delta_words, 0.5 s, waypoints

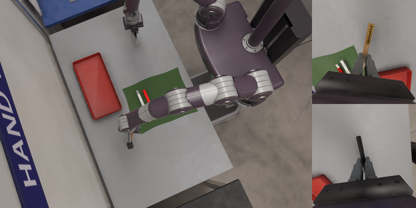R -130 1391 711, 0 100 0, 98 0 19, 12. L -136 1391 182, 1 100 0, -100 1 9, 12. Base. Camera 1462, -1 98 22, 100 1 0

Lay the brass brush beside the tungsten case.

R left 11 down 1 near 134 ccw 10 close 12 L right 42 up 7 away 108 ccw 22 close 12 B500500500
